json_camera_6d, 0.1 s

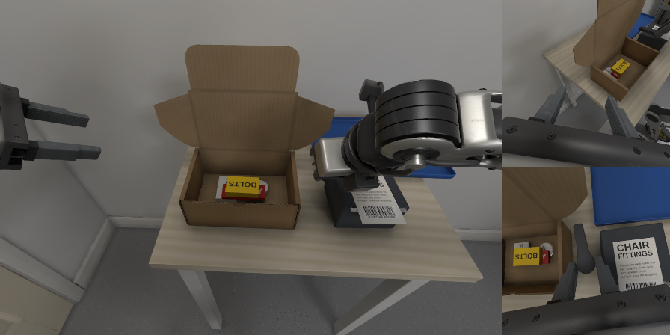R 140 11 421, -5 25 97, 100 -6 7, 29. L -261 -50 370, 58 4 81, 53 73 -42, 64. Base. Head 2 46. Camera 435, 0 -69 -72
{"right": {"position": [0.140, 0.011, 0.421], "rotation": [-0.075, -0.966, 0.248, 0.996, -0.060, 0.066], "gripper": 0.029}, "left": {"position": [-0.261, -0.050, 0.370], "rotation": [0.615, -0.678, -0.403, 0.534, 0.734, -0.420], "gripper": 0.064}, "base": [0.000, 0.000, 0.000], "head": [0.039, 0.806]}

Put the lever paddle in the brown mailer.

{"right": {"position": [0.085, 0.014, 0.413], "rotation": [-0.112, -0.963, 0.245, 0.991, -0.091, 0.097], "gripper": 0.027}, "left": {"position": [-0.261, -0.050, 0.369], "rotation": [0.615, -0.678, -0.403, 0.534, 0.734, -0.420], "gripper": 0.064}, "base": [0.000, 0.000, 0.000], "head": [0.039, 0.806]}
